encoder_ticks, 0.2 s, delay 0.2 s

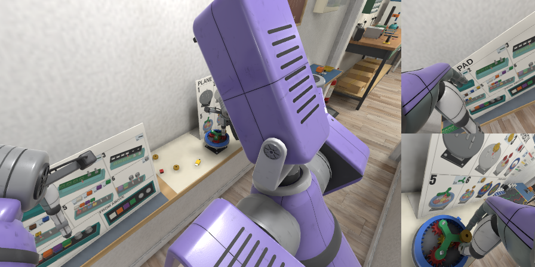R joints 141 72 -121 126 58 -95 115, 440 -364 977, -1 0 -100, 47 -88 -1, 16, tips 15 25 124, 15 68 125, 6 44 63, -10 42 56. L joints 38 101 22 129 96 -81 43, 391 308 1173, 0 0 -100, -100 0 0, 96, tips 15 12 123, 21 -106 124, 4 -106 125, -13 -107 122. Torso joints 426. Base. Camera 33 302 1544, 50 -62 -61, -76 -65 3
3651,2873,669,3480,2710,965,3356,16,15,25,124,15,68,125,6,44,63,-10,42,56,2477,3202,2303,3513,3138,1130,2538,96,15,12,123,21,-106,124,4,-106,125,-13,-107,122,426,0,0,2048

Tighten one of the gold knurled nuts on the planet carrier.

3652,3094,711,3504,2711,1316,2668,17,15,24,124,15,70,125,7,43,73,-10,40,65,2476,3204,2303,3513,3138,1131,2538,96,15,12,123,21,-106,124,4,-106,125,-13,-107,122,426,0,0,2048
